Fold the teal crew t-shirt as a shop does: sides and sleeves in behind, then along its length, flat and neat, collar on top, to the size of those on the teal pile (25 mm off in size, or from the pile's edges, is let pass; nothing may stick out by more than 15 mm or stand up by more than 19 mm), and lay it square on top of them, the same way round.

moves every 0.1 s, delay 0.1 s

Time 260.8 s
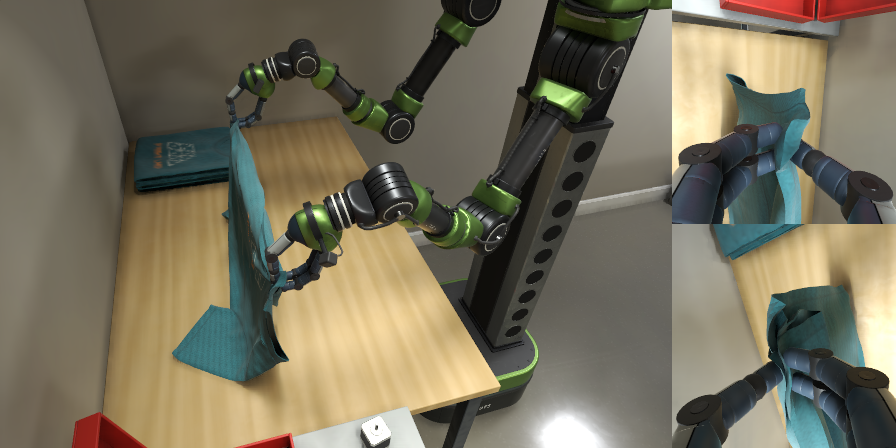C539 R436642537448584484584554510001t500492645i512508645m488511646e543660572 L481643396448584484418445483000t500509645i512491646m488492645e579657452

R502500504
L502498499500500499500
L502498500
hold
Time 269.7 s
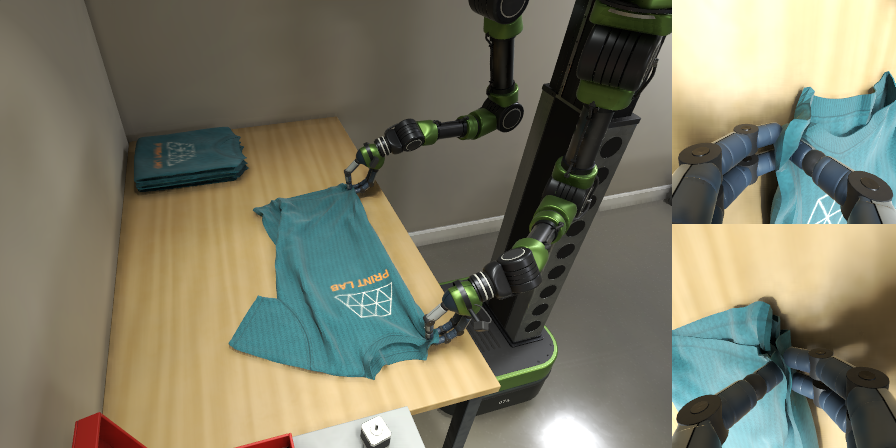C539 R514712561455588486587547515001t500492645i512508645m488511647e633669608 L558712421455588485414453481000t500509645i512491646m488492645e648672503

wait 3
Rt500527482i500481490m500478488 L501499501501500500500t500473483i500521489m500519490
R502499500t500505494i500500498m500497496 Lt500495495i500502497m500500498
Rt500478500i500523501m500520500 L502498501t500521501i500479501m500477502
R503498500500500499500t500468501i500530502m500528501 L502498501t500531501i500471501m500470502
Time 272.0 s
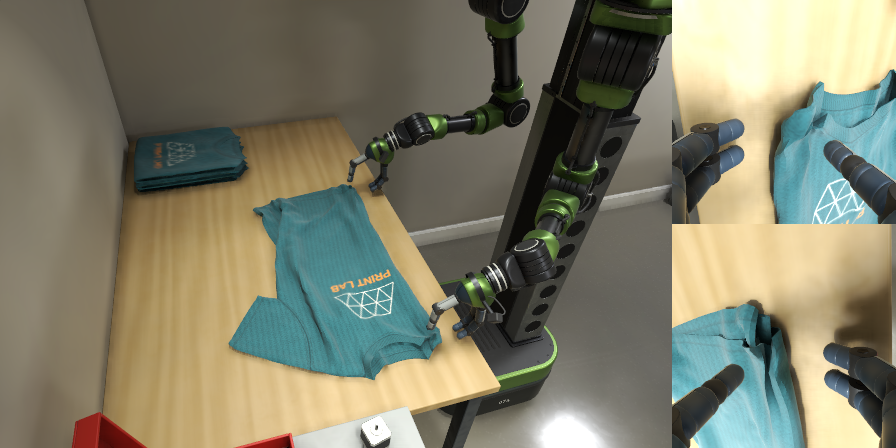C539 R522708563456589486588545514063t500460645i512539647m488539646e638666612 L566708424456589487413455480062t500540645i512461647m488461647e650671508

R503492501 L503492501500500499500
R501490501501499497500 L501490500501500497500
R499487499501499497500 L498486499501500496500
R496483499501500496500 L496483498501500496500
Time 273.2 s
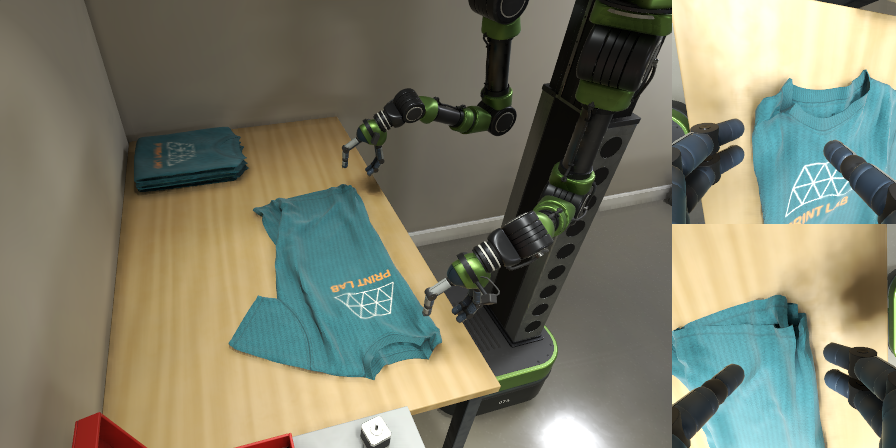C539 R517692561468594490593533516062t500460645i512539647m488539646e627671606 L561692422468594490408467478062t500540645i512461647m488461647e644673497

R485492496501501495500 L487492495502500495500
R484492495502501495500 L486492496501500495500
R482492494502500495500 L485493495501500495500
R481493494502500496500 L483493495501500496500
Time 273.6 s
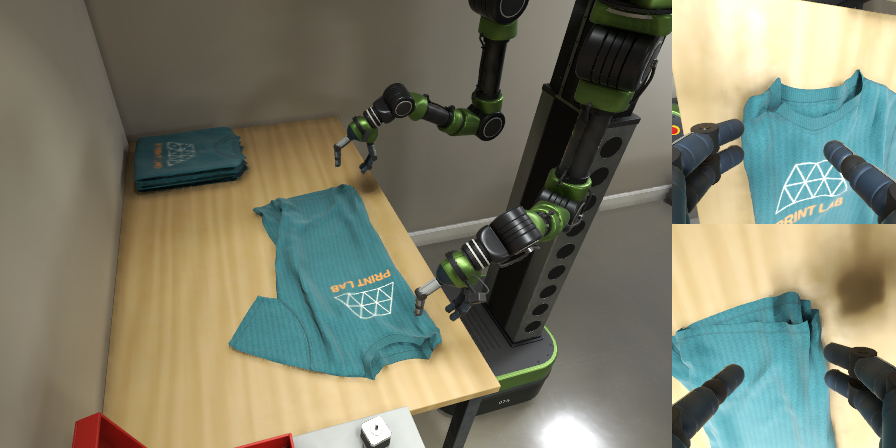C539 R511690560474596492595527516062t500460645i512539647m488539646e617673601 L556690420474596492406473477062t500540645i512461647m488461647e639673490

R479493494501500496500 L482493494502500496500
R478494493501500495500 L481493494502500496500
R476493492501500495500 L479493493502500495500
R475494492501500496500 L478494493501500495500
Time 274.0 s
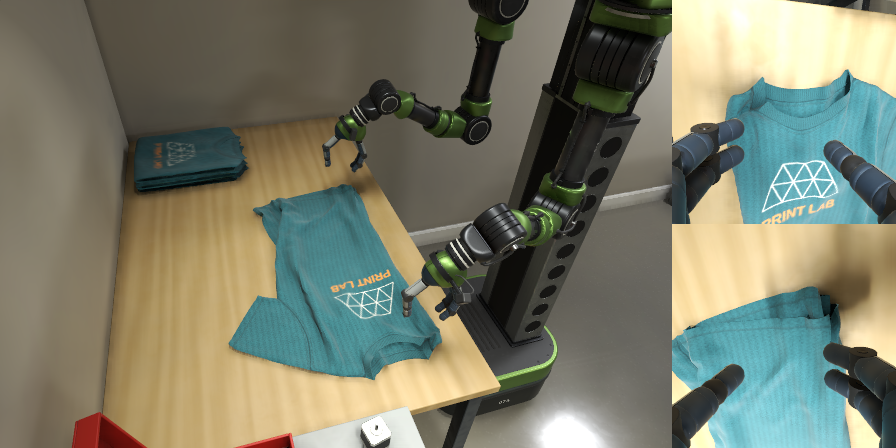C539 R504688557480598493596521517062t500460645i512539647m488539646e605673596 L549688418479598494405479477062t500540645i512461647m488461647e633673483

R473494492501501496500 L476494492501500495500
R472495491501501496500 L476495492501499496500
R470495490502500495500 L475494492501500496500
R468495490502500495500 L474495492501500496500
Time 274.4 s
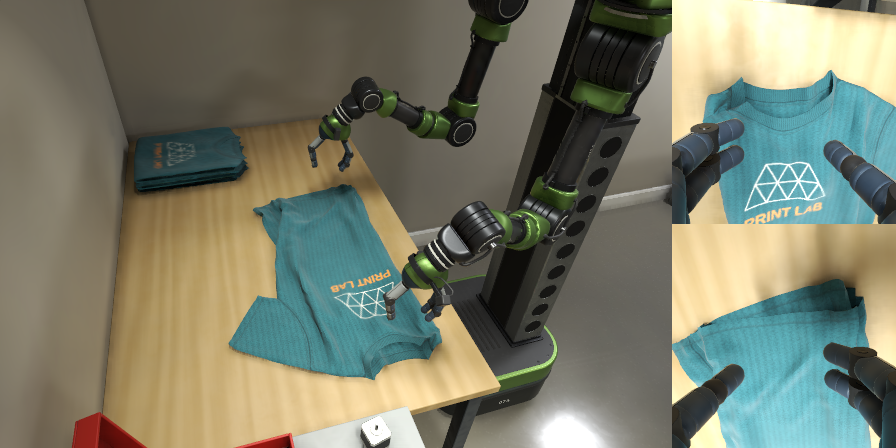C539 R493686553486599495598515516062t500460645i512539647m488539646e589671589 L540686414486599496404486476062t500540645i512461647m488461647e622670474

R467495489501500495500 L472495492502500496500
R465496489501500496500 L471496491502499495500
R464496488501500496500 L470496490501499495500
R463497488501500496500 L469497490501500496500
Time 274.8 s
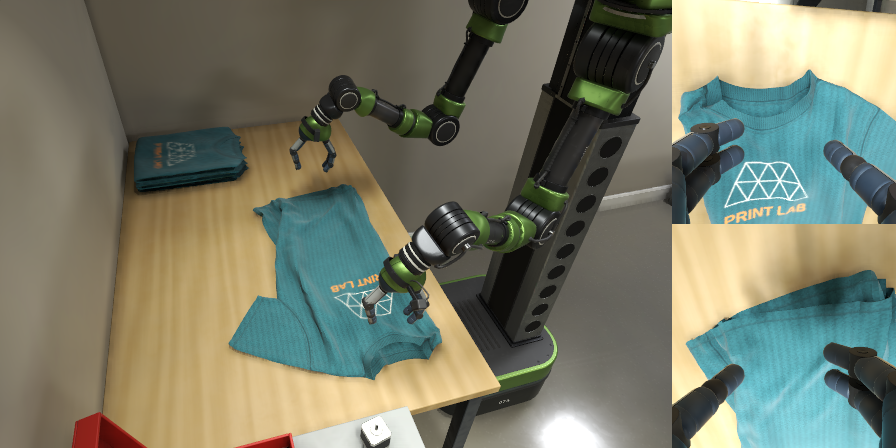C539 R480685549492600497598508517062t500460645i512539647m488539646e575667583 L529685411492600498403492475062t500540645i512461647m488461647e611666467

R462497488501501496500 L468497490501500496500
R461497488501501496500 L467497489501500496500
R460497488502500496500 L466497489501500496500
R461498488501500496500 L467498489501500496500
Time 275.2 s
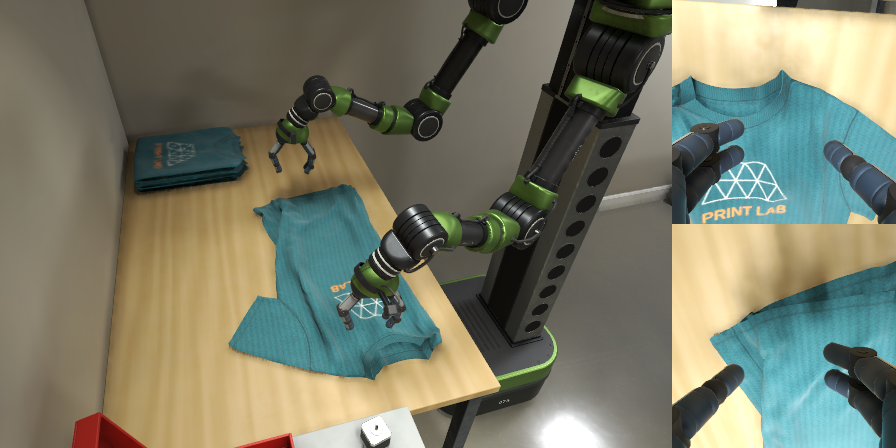C539 R468684545497600499599503516062t500460645i512539647m488539646e564661579 L519684407497600500403497475062t500540645i512461647m488461647e603661462

R473498492 L477498493
R487498496
hold
R502498501500500501500
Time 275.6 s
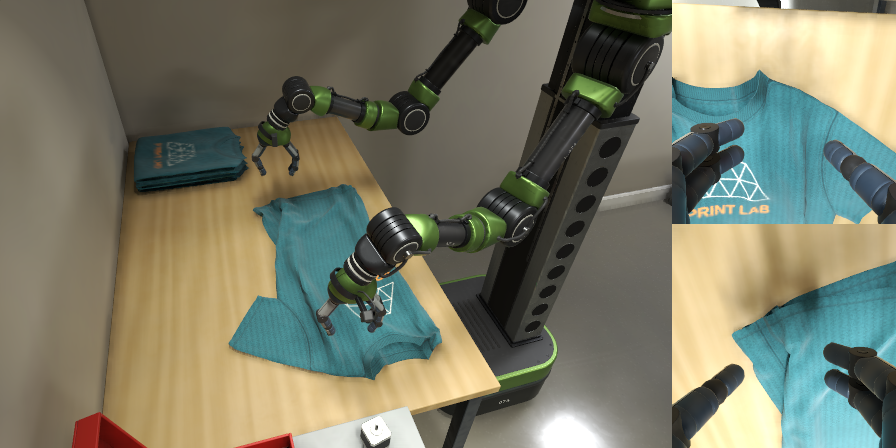C539 R459684542501600500599499516062t500460645i512539647m488539646e553654575 L511684405501600501403501475062t500540645i512461647m488461647e595655458

hold
L500500501
R500502501 L500502501t500495500i500504500m500504500
R500503501 L500503500t500498500i500502500m500502500
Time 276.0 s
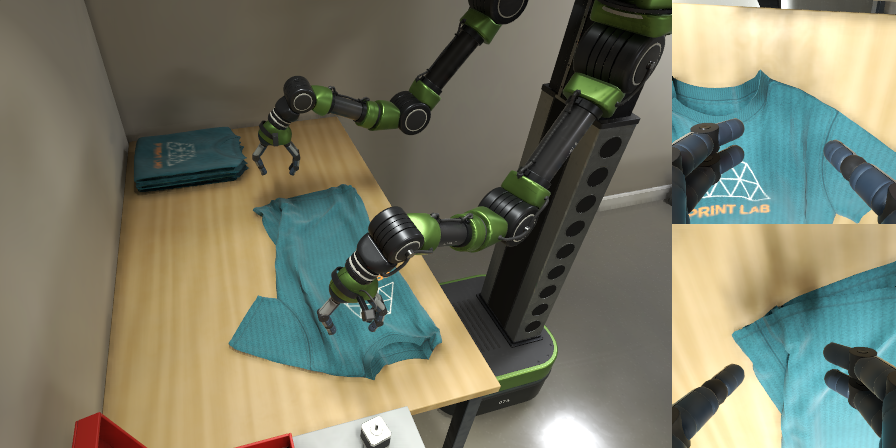C539 R459684542500600500599500516062t500460645i512539647m488539646e554654575 L511684405500600500403500475061t500539645i512461647m488462647e595655458

R501506502 L500506500500499500500t500494499i500505499m500505499
R502509502 L500509500t500501500i500501500m500499500
R502514503 L500514500m500499500
R501518503 L500518500500499500500i500498500
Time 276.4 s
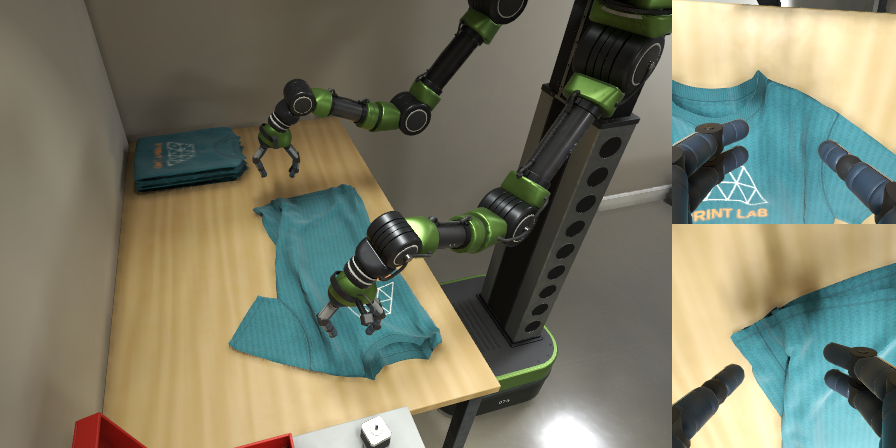C539 R459687542500600500599500516062t500460645i512539647m488539646e554655576 L511688404500600501403501474056t500537645i512464647m488464646e595656458

R501522504 L499521500i500499500
R502525503 L499524500500499500500
R502526503 L499525500499498501500
R502526502500500501500 L500526500
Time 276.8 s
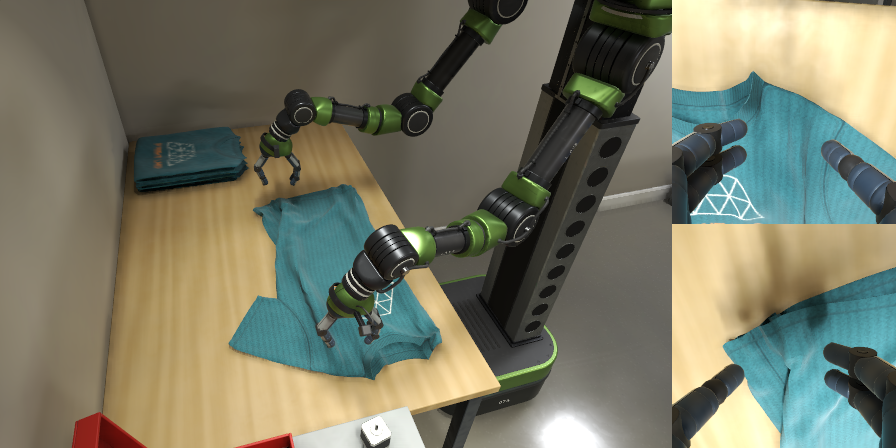C539 R459696543501600500599500516062t500460645i512539647m488539646e556656577 L510696404500600501404501473058t500538645i512463647m488463646e596656459

R502526502 L500526500
R502527502 L500526500500499500500
R502526502 L500525500
R501524501 L500524501
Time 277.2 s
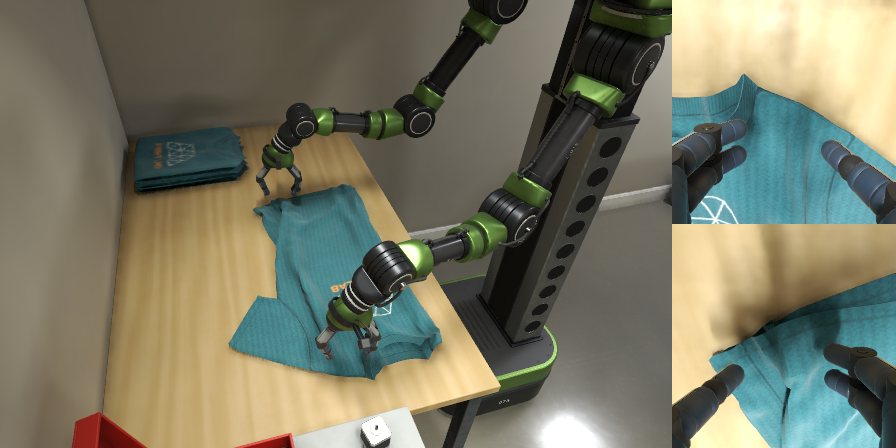C539 R460706544500600500599500516062t500460645i512539647m488539646e558658578 L510706404500600501404500471058t500538645i512463647m488463646e597657460

R501520501 L500520501
R501516501 L500516501
R501511501 L501510501
R502507501 L501507501
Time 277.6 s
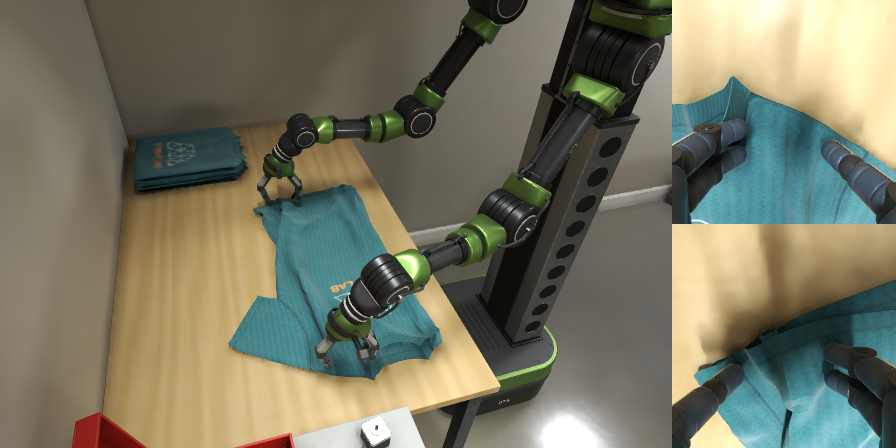C539 R460712544500600500599500516062t500460645i512539647m488539646e558658578 L510712404500600501404500471058t500538645i512463647m488463646e597657460

hold
hold
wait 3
R501501500 L501500501
R501502501 L501502501
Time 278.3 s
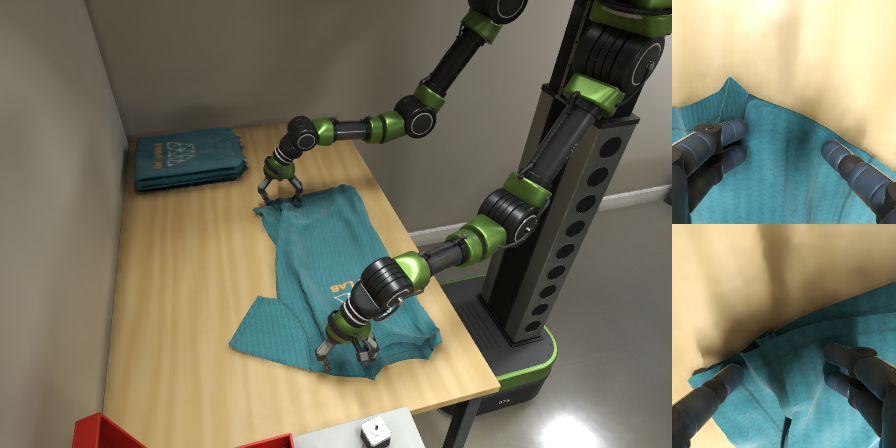C539 R460713544500600500599500516062t500460645i512539647m488539646e559658578 L510713404500600500404500471058t500538645i512463647m488463646e597657460

R500503501 L501503501
R500503501 L501503500
R501503501 L501503500
R501503501 L501503500
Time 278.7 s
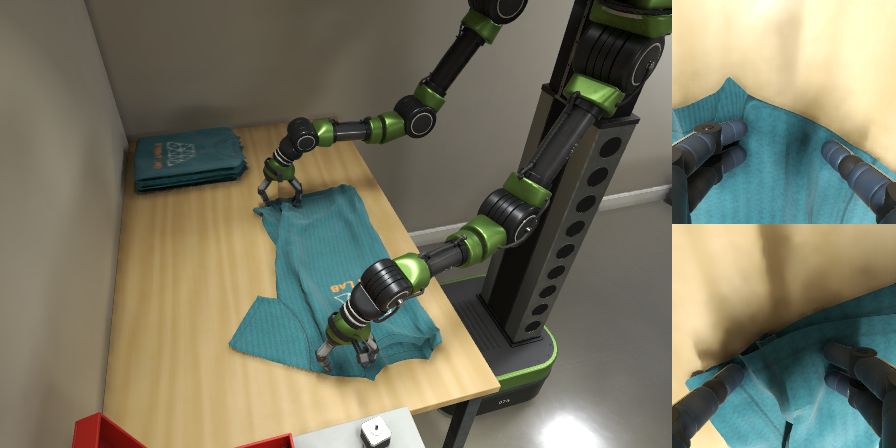C539 R460715544500600500599500516062t500460645i512539647m488539646e559658578 L510715404500600501404500471058t500538645i512463647m488463646e597657460

R501503500 L501503501
R501503500 L501504501
R501503500 L501503501
hold
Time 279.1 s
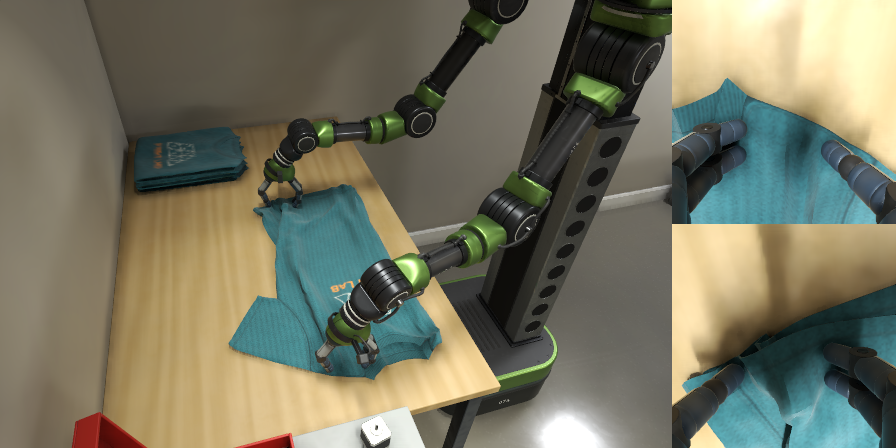C539 R460715544500600500599500516062t500460645i512539646m488539646e558658578 L510715404500600500404500471058t500538645i512463646m488463646e597657460

hold
Rm500500501
hold
Li500500501
Rm500499500 Lm500500501
Lt500499500
hold
Rt500504500i500496500m500496500 Lt500496500i500504500m500504500
Rt500505500i500495500m500495500 Lt500495500i500505500m500505500
Rt500505500 Lt500495500m500505500
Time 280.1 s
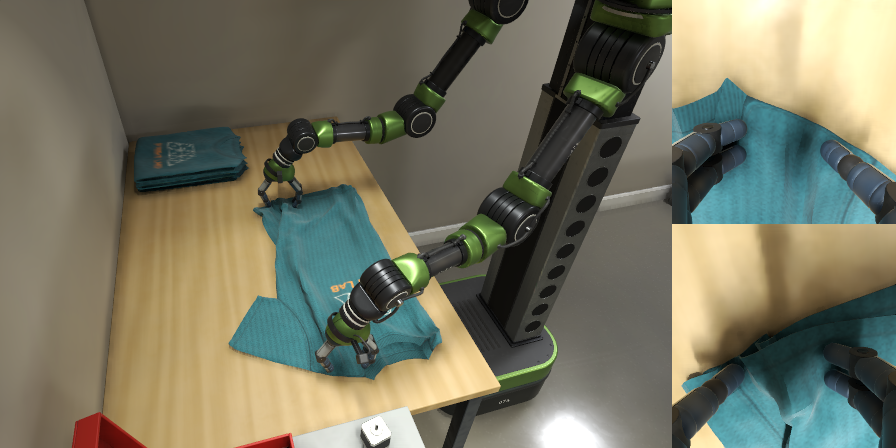C539 R460715544500600500599500516062t500460645i512539646m488539646e558658578 L510715404501600500404501471057t500537645i512463647m488463647e597657459

Rt500505500i500495500m500495500 Lt500495500i500505500m500505500
Rt500505500i500495500m500495500 Lt500495500i500505500m500505500
Rt500505500i500495500m500495500 Lt500495500i500505500m500505500
Rt500505500i500495500m500495500 Lt500495500i500505500m500505500
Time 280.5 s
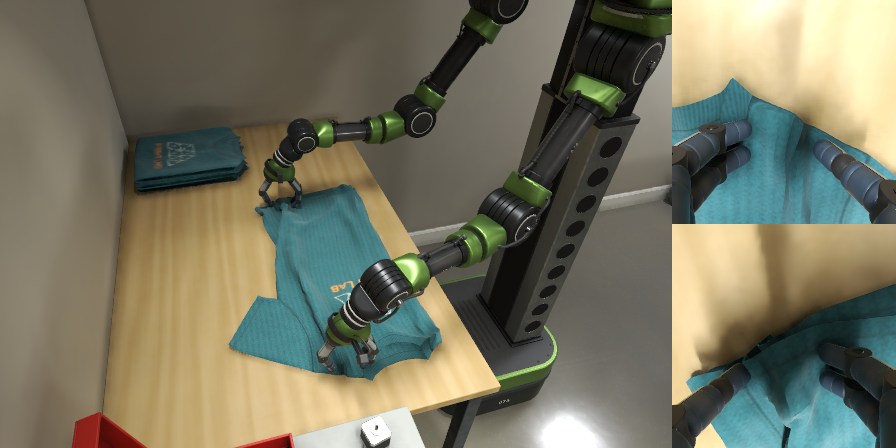C539 R460715544500600500599500516051t500466645i512534646m488534646e558658578 L510715404501600500404501471046t500531645i512468646m488467647e597657459

Rt500505500i500495500m500495500 Lt500495500i500505500m500505500
Rt500505500m500495500 Lt500495500i500505500m500505500
Rt500505500i500495500m500495500 Lt500495500i500505500m500505500
Rt500505500 Lt500495500m500505500
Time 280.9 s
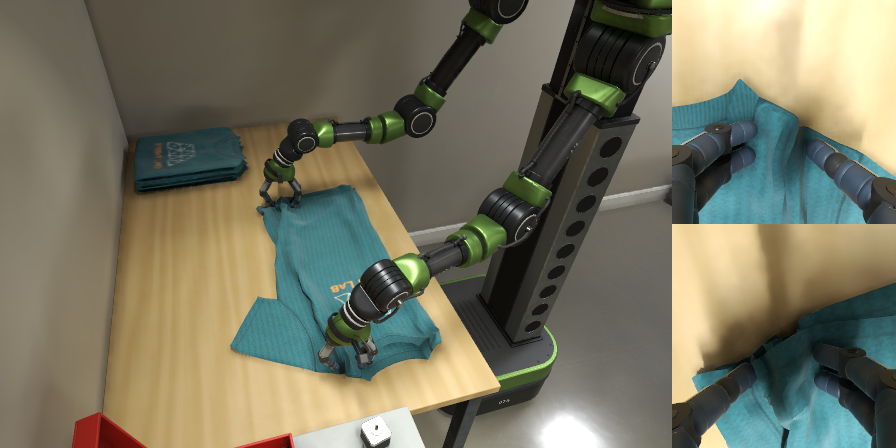C539 R460715544500600500599500516042t500472645i512530646m488530646e558658578 L510715404500600500404501471036t500525645i512472646m488471647e597657459

Rt500505500i500495500m500495500 Lt500495500i500504500m500505500
Rt500505500 Lt500495500i500504500m500505500
Rt500505500i500496500m500496500 Lt500495500i500504500m500505500
Rt500505500i500496500m500496500 Lt500495500i500504500m500505500
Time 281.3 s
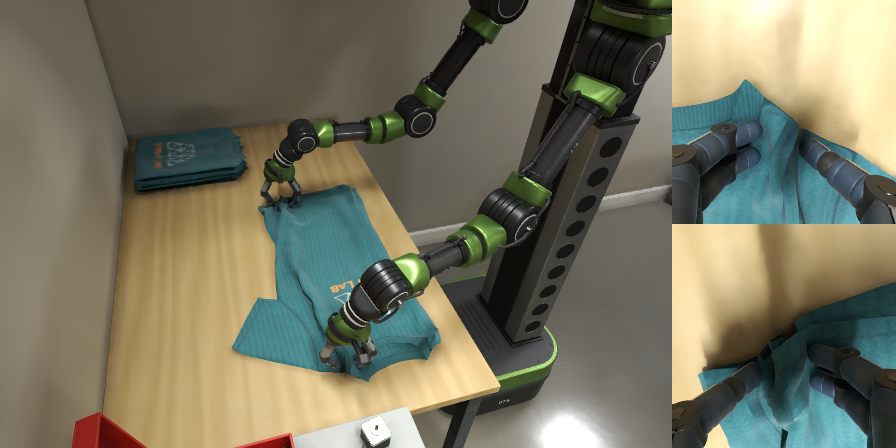C539 R460715544500600500599500516032t500477645i512526646m488526646e558658578 L510715404500600500404501471026t500519645i512476646m488475646e597657459

Rt500505500i500496500m500496500 Lt500495500i500504500m500505500
Rt500505500i500496500m500496500 Lt500495500i500504501m500505500
Rt500505500i500496500m500496500 Lt500495500
Rt500505500i500496500m500496500 L501504501t500495500i500504500m500504500
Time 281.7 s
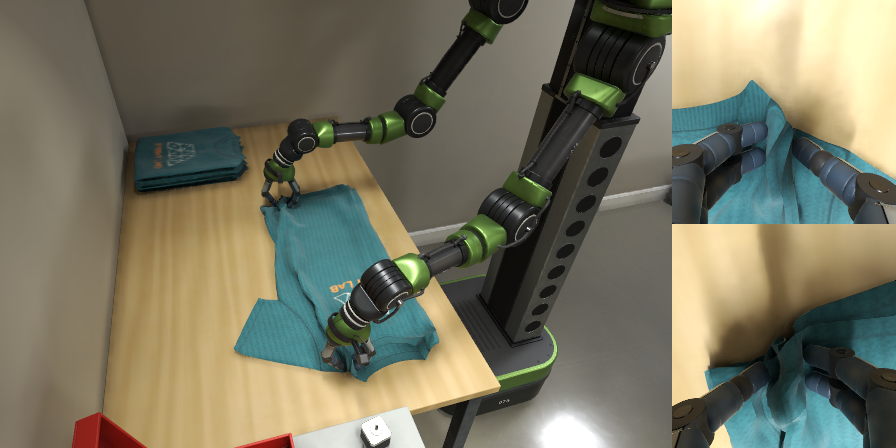C539 R460715544500600500599500516024t500482645i512523646m488523646e558658578 L510715404500600500404500471017t500514645i512480646m488479646e597657460

Rt500505500i500496500m500496500 Lt500495500i500504500m500505500
Rt500505500i500496500m500496500 L500503501t500495500i500504500
Rt500505500i500496500m500496500 Lt500495500i500504500m500504500
Rt500505500i500496500m500496500 Lt500495500i500504501m500504501
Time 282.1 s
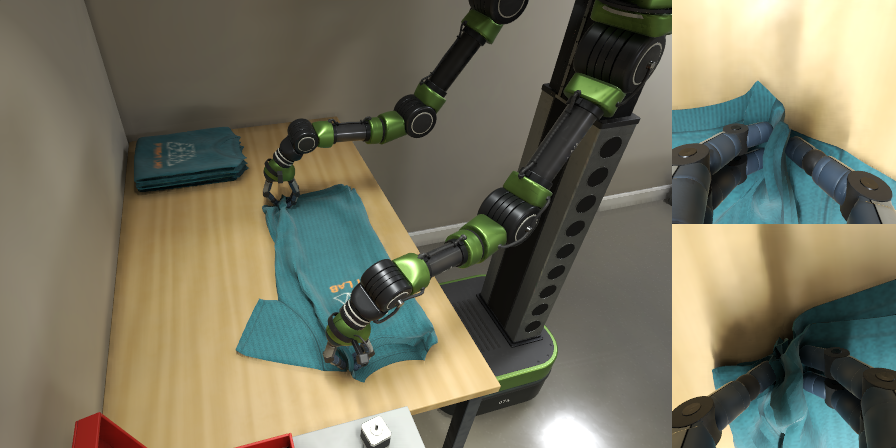C539 R460715544499600500599501516014t500488645i512519646m488519646e558658578 L510715404500600500404500471007t500508646i512484646m488484646e597657459

R501503501t500505500i500496500m500496500 Lt500494500m500505501
Rt500505500i500495500m500496500 Li500505500m500505500
Rt500505500m500495500 Lt500498499i500506500m500504499
Rt500505500i500495500m500495500 Li500507499m500502499
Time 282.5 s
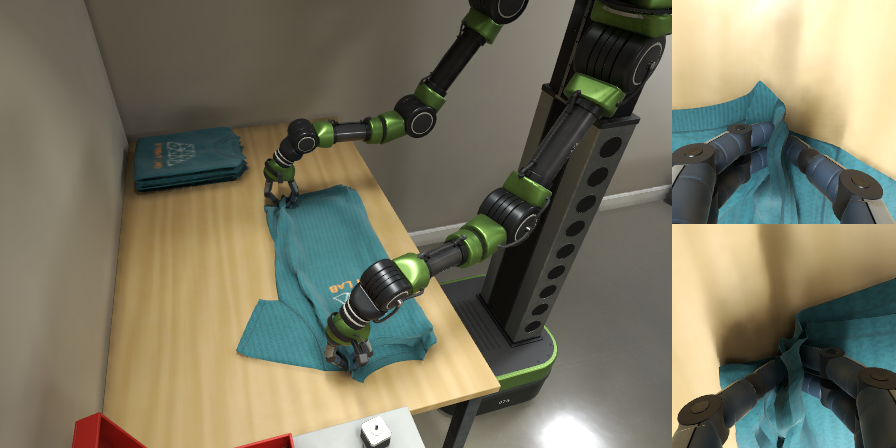C539 R460715544499600500599501516006t500493646i512516647m488516647e558658578 L510715404500600500404500471003t500506647i512486647m488485648e597657459

Rt500501500i500495500m500495500 Lt500489495i500507497m500508497
R501503501i500494500m500494500 L501504501t500477487i500516493m500517493
Rt500500499i500493499m500493499 L501503501t500467478i500524488m500526488
Ri500498499m500493499 Lt500465475i500527486m500528486
Rt500508496i500493497m500494497 L501503501
R501502501t500520489i500484493m500485493 Lt500466476
Rt500530481i500475488m500476488
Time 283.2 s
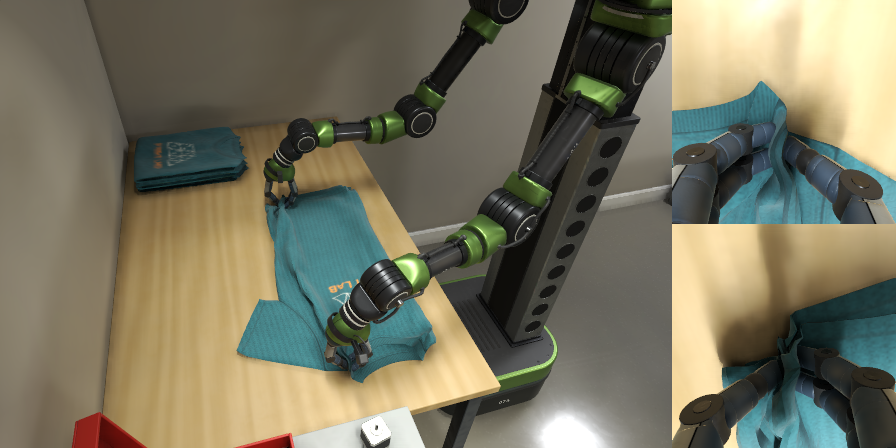C539 R460715544500600500599500516003t500493646i512513647m488512647e558658578 L510715404500600500404500472000t500505646i512487646m488487646e597657459

Rt500533478i500472486m500473486 L502504501
R500502500
Rt500532478 L502503501
R501503500
hold
R501502501
L501504501
R501503501
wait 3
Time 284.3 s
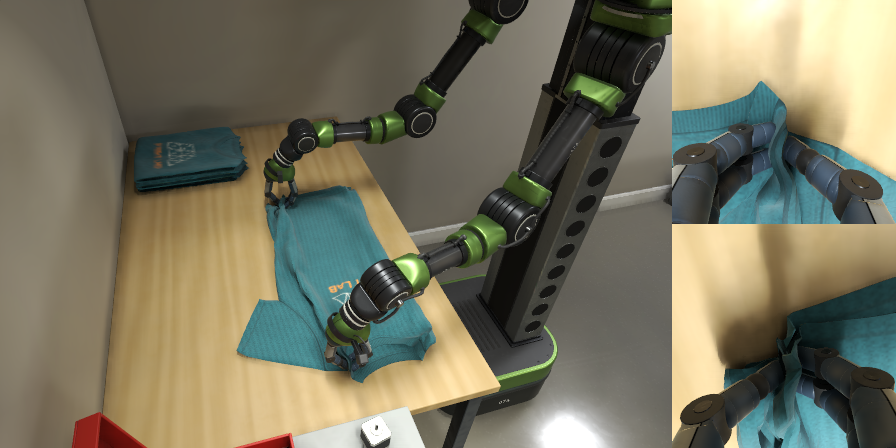C539 R460715544500600500599500516001t500494645i512513647m488511646e558658578 L510715404500600500404500472000t500505646i512487646m488487646e597657459

L502503501
hold
hold
L501504501
hold
R501502501
L502503501
R501503500
hold
hold
L501504501
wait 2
R501501501 L502503501
R502500501 L503501501
R504497502 L505498502
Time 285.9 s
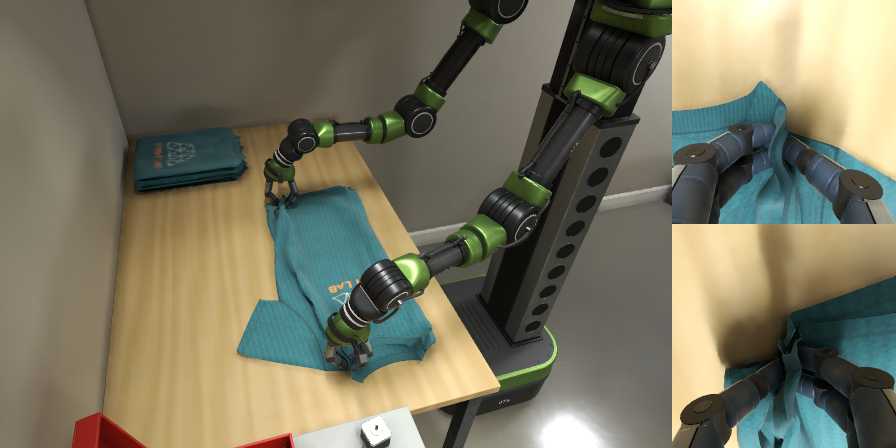C539 R460715544500600500599500516001t500494645i512513647m488511646e558658578 L510715404500600500404500472000t500505646i512487646m488487646e597657459

R506492503 L507494502
R509487504 L510488503500501500500
R512483505500501500500 L512483503
R514480506 L514481504499501500500
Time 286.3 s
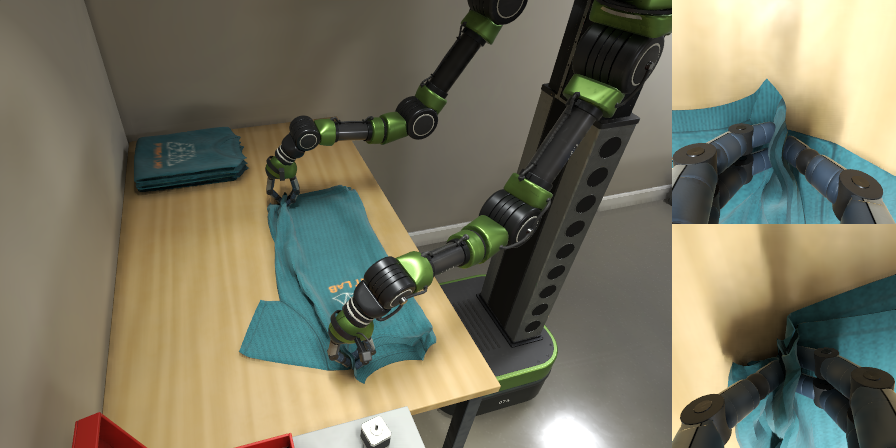C539 R462712545500600500599500516001t500494645i512513647m488511646e560659578 L512712404500600500404500472000t500505646i512487646m488488646e598658460

R515479507 L515480504499501500500
R516478507 L517479504500501500500
R518477507 L518478504
R520477508500501499500 L519478505
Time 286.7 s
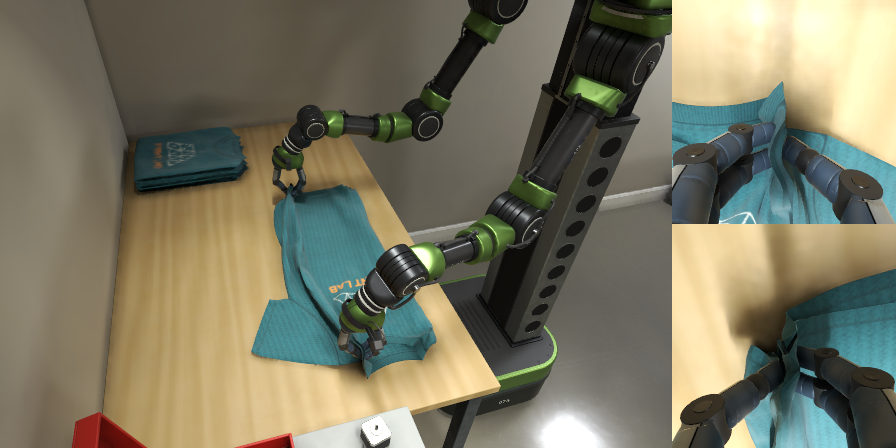C539 R467705547500600500599500515001t500494645i512513647m488511646e564662580 L517706405500600500404500473000t500505646i512487646m488488646e602661462

R521477508 L520479506
R521478509 L520478506500501500500
R521477509 L521478506
R521477509 L521478506
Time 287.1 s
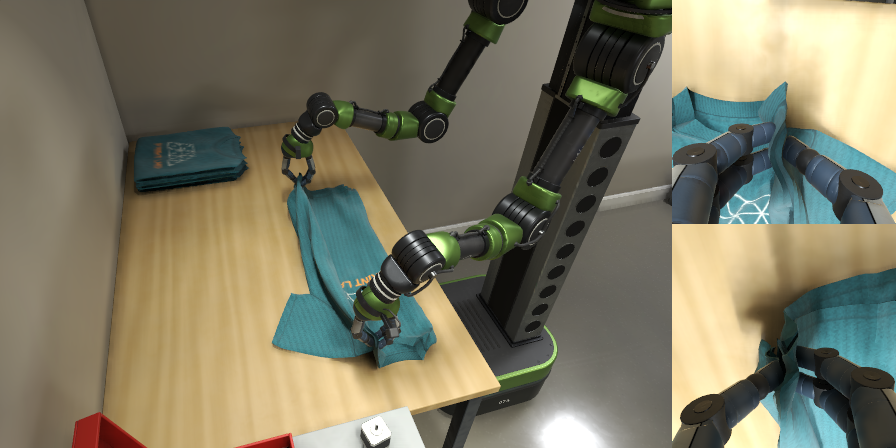C539 R474697549500600500599500514001t500494645i512513647m488511646e569664582 L524698407499600500403499474000t500505646i512487646m488488646e606663464

R521477508 L521478506
R522477508501501500500 L521479506
R522477508 L520478506
R521477508500501500500 L520478506500501500500
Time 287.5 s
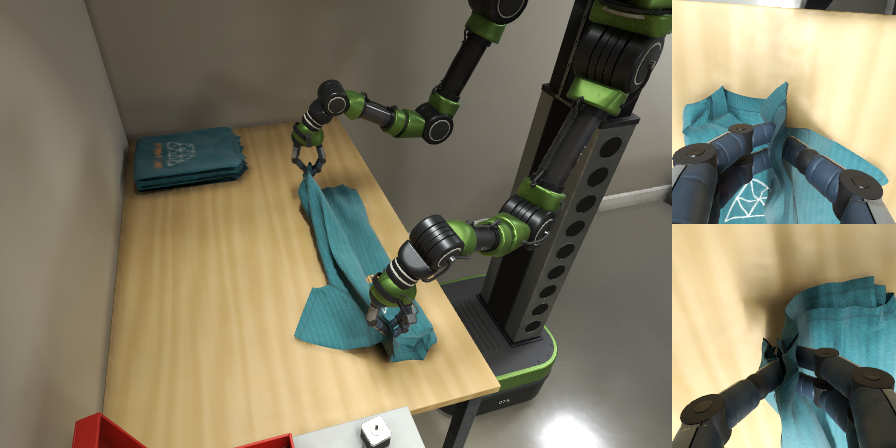C539 R482688552499600500599501514001t500494645i512513647m488511646e574667583 L532690409499600500403499474000t500505646i512487646m488488646e611665466

R521478508 L520478506
R520477508 L520477506
R520477508500500501500 L520477506500501500500
R520477508 L520477506
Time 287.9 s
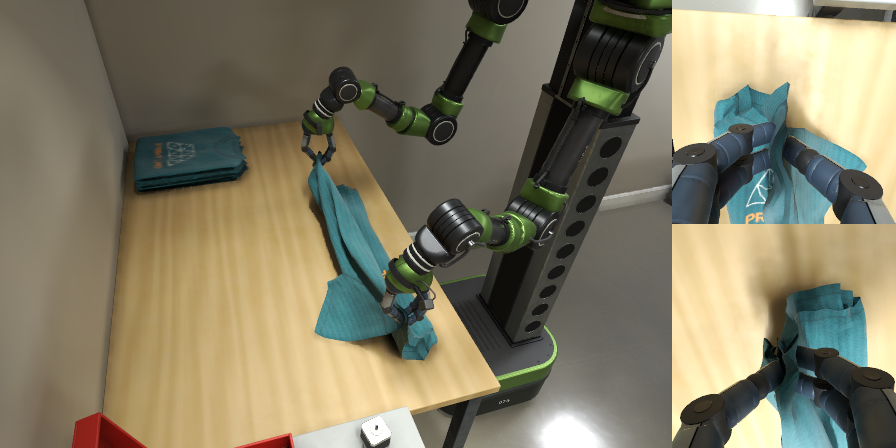C539 R489680555499600500599501513001t500494645i512513647m488511646e577668585 L539682411499600499403499475000t500505646i512487646m488488646e614666467

R521477508500501501500 L520478506500500501500
R521476507 L519477506500500501500
R520477507 L519477506
R519478507500500500500 L518478506500501501500
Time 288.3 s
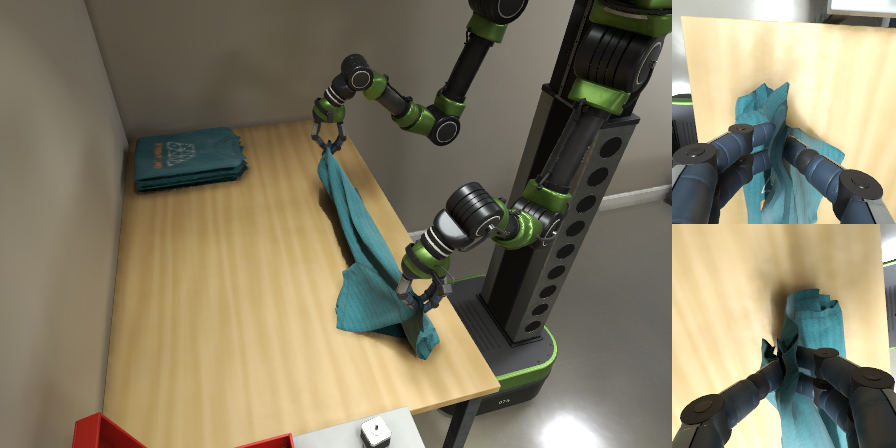C539 R497672557498600500599502512001t500494645i512513647m488511646e579669585 L545674413498600499403497476000t500505646i512487646m488488646e616667467

R518480507 L517480506
R515483506499501501500 L515483505
R512486505 L512486504
R509490504 L509490503500500500500
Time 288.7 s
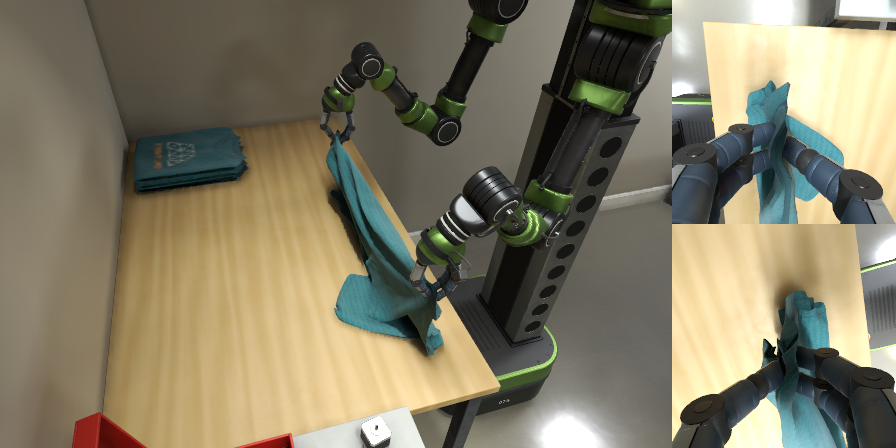C539 R502665559497600499599503512001t500494645i512513647m488511646e580669585 L551668415497600499403497476000t500505646i512487646m488488646e617667467

R506493503 L506493502
hold
hold
R501499501
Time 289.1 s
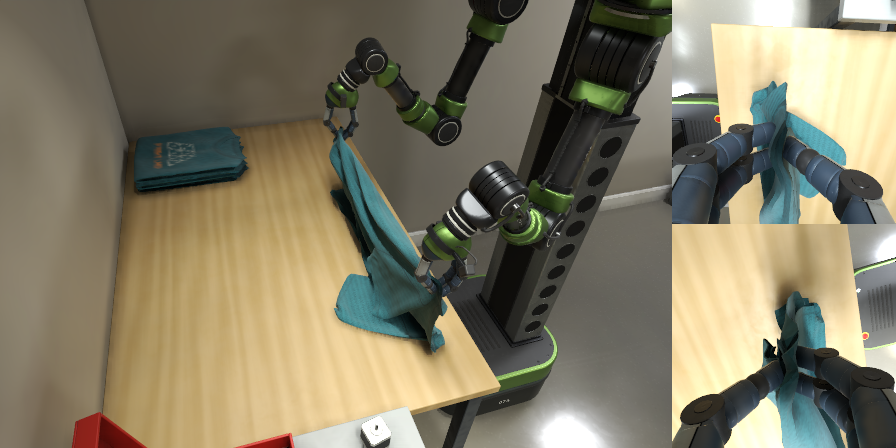C539 R503664560497600499599503511001t500494645i512513647m488511646e580669585 L552666415497600499403497476000t500505646i512487646m488488646e617667467

hold
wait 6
R501498501 L501498500
R500498502 L501497499
R499496503 L501496498
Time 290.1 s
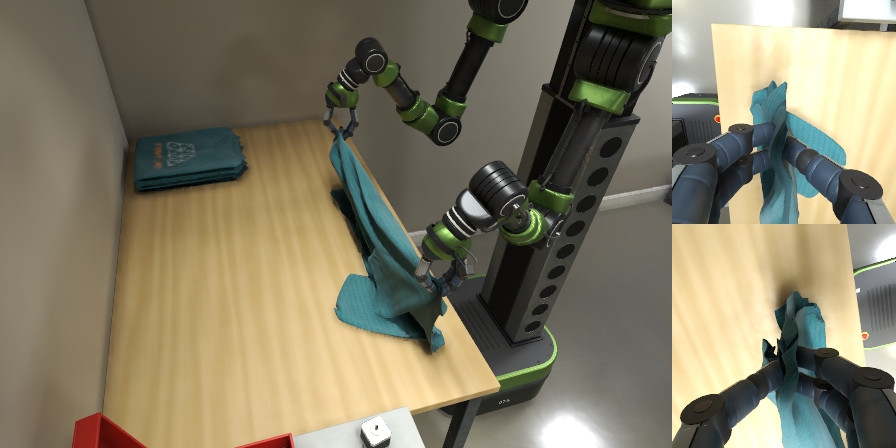C539 R503664560497600499599503511001t500494645i512513647m488511646e580669585 L552666415497600499403497476000t500505646i512487646m488488646e617667467

R499495505 L500494497
R499494505 L500493496
R499495505 L500493496
R499496504500501500500 L501495497
